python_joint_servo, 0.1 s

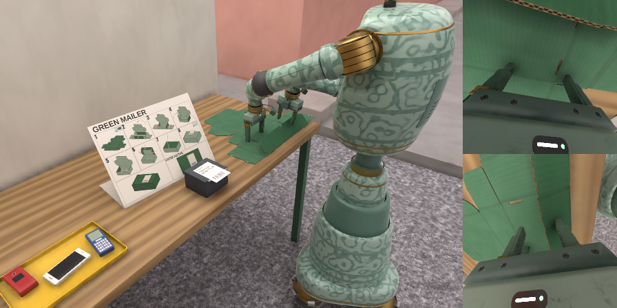R joints 26 7 -43 95 56 -122 -4, 422 -65 56, 18 0 -98, -98 -1 -18, 61. L joints 69 12 -102 61 96 -75 77, 496 83 15, 1 0 -100, -1 100 0, 99. Torso joints 410. Base. Camera -295 1218 764, 54 -66 -53, -78 -63 -2
right.servo_j([0.450, 0.129, -0.755, 1.661, 0.971, -2.127, -0.074])
right.gripper.move(0.061)
left.servo_j([1.210, 0.202, -1.783, 1.057, 1.680, -1.310, 1.344])
left.gripper.move(0.099)
torso.move(0.410)
base.move(0.000, 0.000, 0.000)

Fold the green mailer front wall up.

right.servo_j([0.458, 0.131, -0.758, 1.649, 0.959, -2.110, -0.084])
left.servo_j([1.188, 0.187, -1.789, 1.021, 1.667, -1.293, 1.310])
left.gripper.move(0.100)
